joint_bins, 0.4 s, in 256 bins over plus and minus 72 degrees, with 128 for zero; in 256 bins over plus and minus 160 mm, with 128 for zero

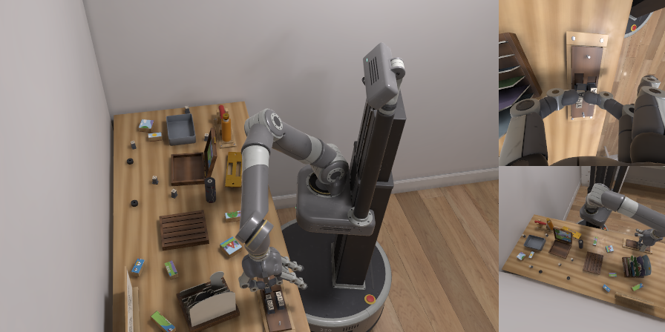R joints -23 43 71 82 -64 103 -135, 257 523 81, -15 -4 -99, -95 -26 16, 7, tips 0 -18 159, 30 109 169, 0 13 161, -30 105 171. Torso joints 513. Base. Camera 254 1374 1433, 5 -71 -71, -100 -8 1

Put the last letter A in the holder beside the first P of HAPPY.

126 128 127 130 126 126 131 0 128 128 128 128 128 128 128 128 128 128 128 128 128 128 128 128
